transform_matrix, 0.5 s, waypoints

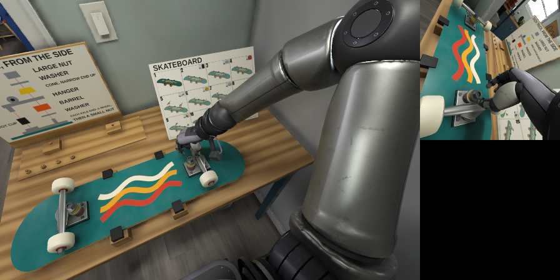R 443 -113 149, 0 1 -100, 61 79 0, 16, tips 13 19 105, 13 59 105, 6 36 62, -8 34 55. Base. Head -25 52. Camera 119 -34 636, 56 -26 -79, -42 -91 0
matrix: -0.791 0.612 -0.002 0.443 0.612 0.791 0.005 -0.113 0.004 0.003 -1.000 0.149; gripper: 0.016; thumb: 0.013 0.019 0.105; index: 0.013 0.059 0.105; middle: 0.006 0.036 0.062; ring: -0.008 0.034 0.055
base: 0.000 0.000 0.000
head: -0.435 0.906

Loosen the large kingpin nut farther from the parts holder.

matrix: -0.867 0.498 -0.003 0.443 0.498 0.867 0.002 -0.113 0.004 0.000 -1.000 0.138; thumb: 0.013 0.020 0.104; middle: 0.006 0.037 0.063
